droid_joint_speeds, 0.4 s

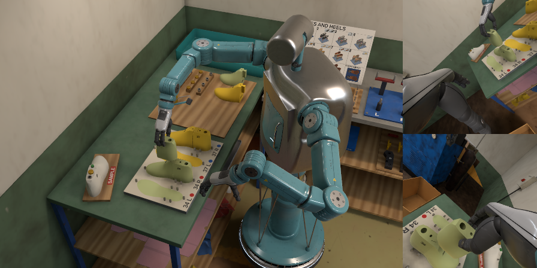R joints 97 24 -93 78 91 -51 1, 581 -37 1040, 0 0 -100, 60 80 0, 32, tips 15 24 125, 20 71 125, 4 71 125. L joints 40 69 -11 115 83 -82 2, 450 350 1099, 0 0 -100, -87 50 0, 96, tips 15 12 123, 21 -106 124, 4 -106 125. Torso joints 337. Base. Camera 705 1260 2246, -15 -72 -67, -97 23 -3

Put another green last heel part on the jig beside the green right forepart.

[-0.05, -0.72, -0.03, -0.66, 0.00, 0.03, 0.01, 0.82, -0.005, -0.003, 0.000, 0.000, 0.000, 0.000, 0.000, 0.000, 0.000, 0.02, 0.00, 0.00, 0.00, 0.00, -0.01, 0.00, 0.00, 0.000, 0.000, 0.000, 0.000, 0.000, 0.000, 0.000, 0.000, 0.000, -0.003, 0.000, 0.000, 0.000]
